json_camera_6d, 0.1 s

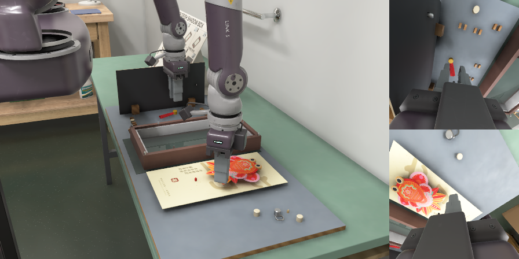R 58 101 822, -2 90 43, -30 41 -86, 0. L -61 -111 1246, 1 90 43, 41 39 -83, 24. Base. Camera 524, 0 -90 -44
{"right": {"position": [0.058, 0.101, 0.822], "rotation": [0.954, 0.145, -0.264, -0.301, 0.409, -0.861], "gripper": 0.000}, "left": {"position": [-0.061, -0.111, 1.246], "rotation": [0.913, -0.182, 0.364, 0.407, 0.389, -0.826], "gripper": 0.024}, "base": [0.000, 0.000, 0.000]}

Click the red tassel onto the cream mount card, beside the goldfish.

{"right": {"position": [0.058, 0.102, 0.822], "rotation": [0.954, 0.145, -0.264, -0.301, 0.410, -0.861], "gripper": 0.000}, "left": {"position": [-0.068, -0.114, 1.256], "rotation": [0.900, -0.190, 0.391, 0.435, 0.393, -0.810], "gripper": 0.024}, "base": [0.000, 0.000, 0.000]}
